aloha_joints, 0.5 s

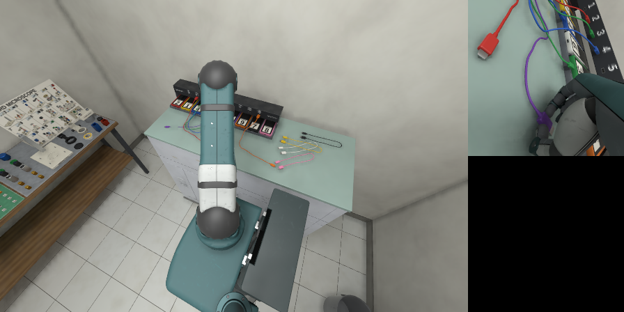R joints 66 47 117 -26 -30, 275 -487 -3, -22 -25 -94, 74 -67 1, 6, tips 17 31 106, 18 60 107, 7 44 69. Torso joints 863. Base. Head -66 55. Camera -31 107 784, 23 -52 -82, -91 -41 0
[1.148, 0.823, 2.047, -0.452, -0.525, 0.06, 0.017, 0.031, 0.106, 0.018, 0.060, 0.107, 0.007, 0.044, 0.069, 0.863, 0.000, 0.000, 0.000, -1.151, 0.959]

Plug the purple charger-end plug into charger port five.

[1.120, 0.889, 2.139, -0.826, -0.982, 0.07, 0.017, 0.031, 0.106, 0.018, 0.061, 0.108, 0.007, 0.044, 0.072, 0.863, 0.000, 0.000, 0.000, -1.150, 0.959]
